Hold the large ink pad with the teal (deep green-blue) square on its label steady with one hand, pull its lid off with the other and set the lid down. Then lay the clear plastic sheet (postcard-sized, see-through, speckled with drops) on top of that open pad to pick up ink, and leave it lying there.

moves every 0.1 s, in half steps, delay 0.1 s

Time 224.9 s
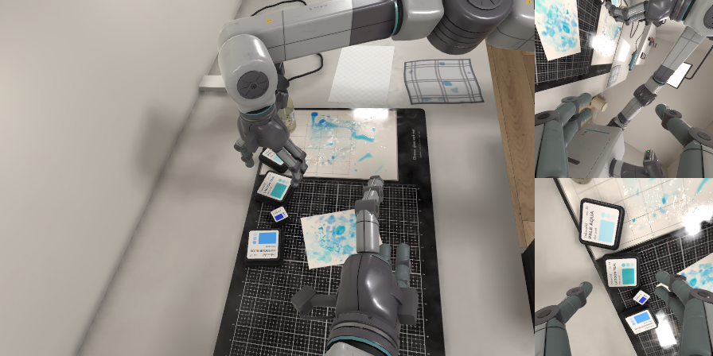C553 R479643358500600500589500454087t500447646i512551647m488552647e568594390 L519602302531531590479410538088t500553645i512448647m488448647e569610188

R506540502500500498500
R506546502
R506546500
R504534502
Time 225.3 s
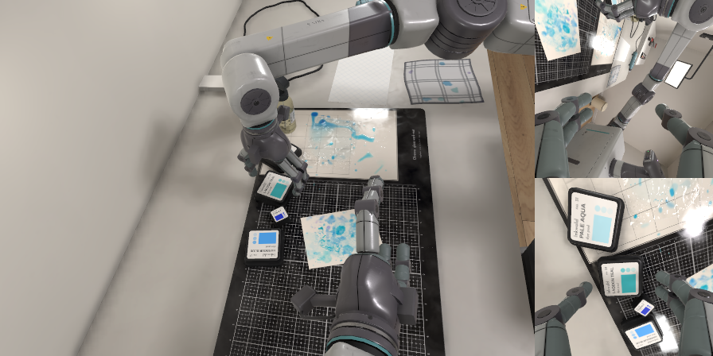C553 R479652358501600500589499454087t500447646i512551647m488552647e568597392 L519602302531531590479410538088t500553645i512448647m488448647e569610188

R504522502
R506516502
R504510502
R504506502
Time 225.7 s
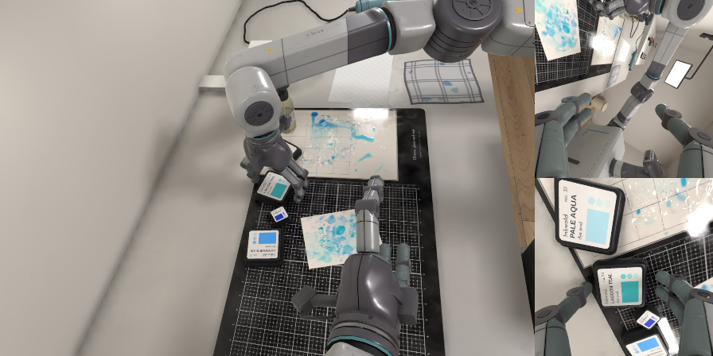C553 R479656358501600500589499454087t500447646i512551647m488552647e567599393 L519602302531531590479410538088t500553645i512448647m488448647e569610188

hold
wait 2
Rt500508500i500495500m500495500
Rt500513500i500489500m500489500
Rt500513500i500488500m500488500
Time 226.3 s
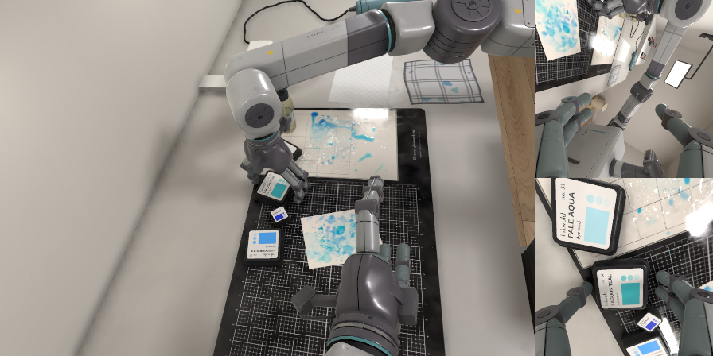C553 R479657358501600500589499454082t500451646i512550647m488550647e567599393 L519602302531531590479410538088t500553645i512448647m488448647e569610188

Rt500508500i500488500m500488500
Rt500497500i500497500m500498500
Rt500505499i500493499m500493499
Rt500502500i500498500m500499500
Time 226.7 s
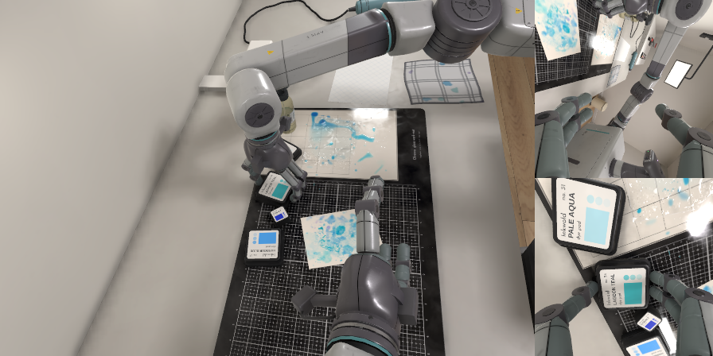C553 R479657358501600500589499454071t500454646i512543647m488543647e567599393 L519602302531531590479410538088t500553645i512448647m488448647e569610188

Rt500506500i500496500m500496500
Rt500506500i500495500m500496500
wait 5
R506496500
hold
R504494502
R504496502
hold
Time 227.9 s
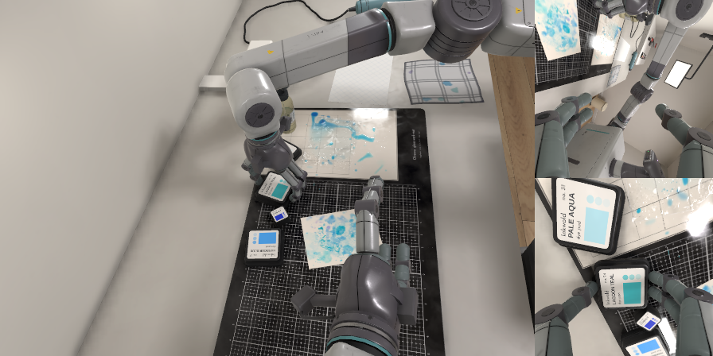C553 R479656358501600500589499454068t500456646i512541647m488541647e567599393 L519602302531531590479410538088t500553645i512448647m488448647e569610188

Rt500506500i500495500m500495500
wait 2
Rt500506499
R506498502
R506496502
hold
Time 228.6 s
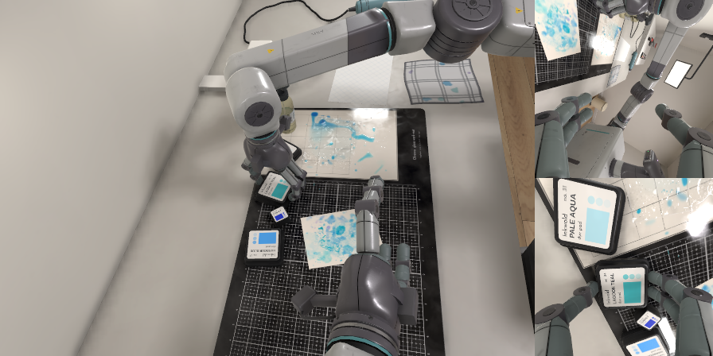C553 R479656358501600500589499454065t500457645i512540647m488540647e567599393 L519602302531531590479410538088t500553645i512448647m488448647e569610188

R504496502i500495500m500495500
Rt500507499i500494499m500494499
hold
Rt500509499i500492499m500493499
hold
Rt500511499i500491499m500492499
Rt500512499m500491499
R504494500t500513499i500490499m500490499 L504498506504500500500
R504492500t500514499i500489499m500489499 L505498512506498498500
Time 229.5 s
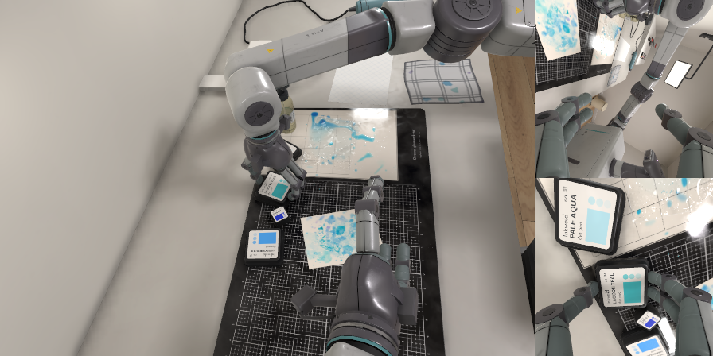C553 R479656358501600500589499454063t500458645i512539647m488539647e567599393 L519602302531531590479410538088t500553645i512448647m488448647e569610188

R506490500t500515498i500488499 L507500518510498499500
R506486502t500516498i500487499m500488499 L507500520514498499500
R506468502 L507502522516498499500
R508446500498500500500t500518497i500486498m500486498 L509500525516498497500
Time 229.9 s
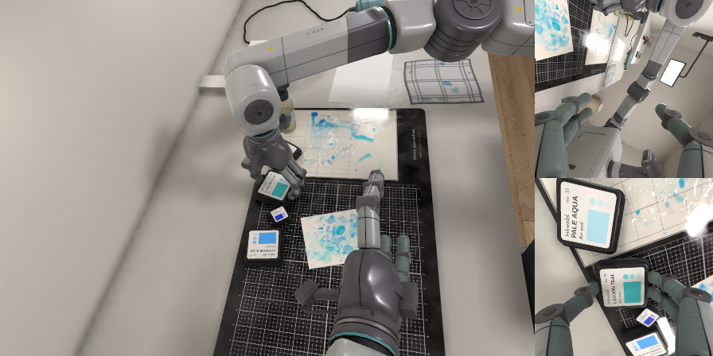C553 R479654358501600500589499454063t500459645i512539647m488539647e567598392 L520603306530523593478407531088t500553645i512448647m488448647e569612187

R522426497488500503500 L509500525516498497500
R540418496476500507500t500520497i500484498m500485498 L509500525514498499500
R552426499465500508500 L509500525514496499500
R558438493461500508500t500521496i500483497m500483497 L508500527516496497500
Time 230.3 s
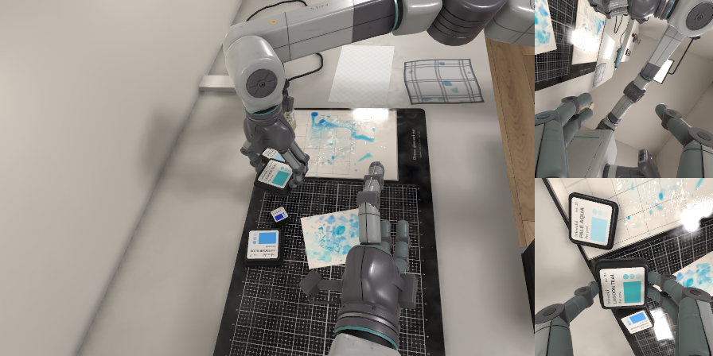C553 R484640357498599489589497455062t500459645i512539647m488539647e572591406 L521603310529513595476405520088t500553645i512448647m488448647e569615188

R561450492459500508500t500522496i500482497 L507502524516498497500
R559450489459500508500e541510591 L507502522516498499500
R559450491459500508500t500524495i500481496m500481497 L507500522514498499500
R561448492459500508500 L509500525516496499500
